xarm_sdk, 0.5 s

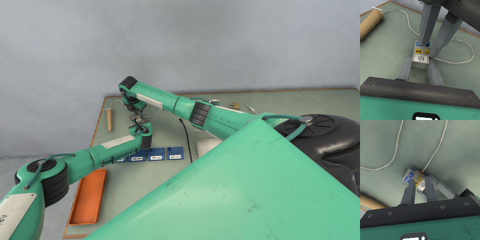R 701 -171 53, 0 0 -100, -87 -50 -1, 21. L 676 -154 19, 84 -19 -50, -22 -98 0, 34. Base. Head -35 54. Camera 117 -44 765, 48 -34 -81, -57 -82 0
right.set_servo_cartesian([701.3, -170.7, 52.8, -179.6, 0.1, -59.9])
right.set_gripper_position(163)
left.set_servo_cartesian([676.4, -153.6, 19.3, -179.9, -60.0, -12.8])
left.set_gripper_position(265)
base.move(0.0, 0.0, 0.0)
head.move(-35.0, 54.0)

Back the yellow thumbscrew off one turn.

right.set_servo_cartesian([701.9, -169.3, 41.3, -179.5, -0.3, -59.9])
left.set_servo_cartesian([676.5, -153.9, 19.7, -180.1, -60.2, -12.6])
left.set_gripper_position(188)
